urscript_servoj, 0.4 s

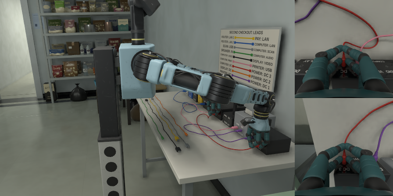R joints 75 32 -94 65 85 -77 -63, 553 -219 45, -5 0 -100, -11 99 0, 0, tips 19 -1 130, 19 8 132, -19 12 130, -19 -10 130. L joints 62 39 -77 82 71 -84 -43, 509 204 45, -4 -1 -100, -10 100 0, 0, tips 18 1 130, 19 -7 132, -19 -11 130, -19 10 130. Torso joints 771. Base. Camera 0 -1107 560, 8 96 -29, 100 -9 -3
servoj([1.3083, 0.5631, -1.6385, 1.1366, 1.4791, -1.3375, -1.0914]) # right
rq_move(255) # right
set_thumb([0.019, -0.001, 0.130]) # right
set_index([0.019, 0.008, 0.132]) # right
set_middle([-0.019, 0.012, 0.130]) # right
set_ring([-0.019, -0.010, 0.130]) # right
servoj([1.0843, 0.6804, -1.3421, 1.4299, 1.2472, -1.4592, -0.7487]) # left
rq_move(255) # left
set_thumb([0.018, 0.001, 0.130]) # left
set_index([0.019, -0.007, 0.132]) # left
set_middle([-0.019, -0.011, 0.130]) # left
set_ring([-0.019, 0.010, 0.130]) # left
set_torso([0.771])
set_base([0.000, 0.000, 0.0000])

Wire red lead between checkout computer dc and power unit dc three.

servoj([1.3170, 0.5646, -1.6374, 1.1393, 1.4803, -1.3397, -1.0912]) # right
rq_move(180) # right
set_thumb([0.019, -0.023, 0.131]) # right
set_index([0.019, 0.026, 0.131]) # right
set_middle([-0.019, 0.026, 0.131]) # right
set_ring([-0.019, -0.027, 0.131]) # right
servoj([1.0890, 0.6863, -1.3386, 1.4413, 1.2473, -1.4645, -0.7432]) # left
rq_move(180) # left
set_thumb([0.019, 0.025, 0.131]) # left
set_index([0.019, -0.023, 0.131]) # left
set_middle([-0.019, -0.025, 0.131]) # left
set_ring([-0.019, 0.026, 0.131]) # left
set_base([0.000, 0.000, -0.0001])
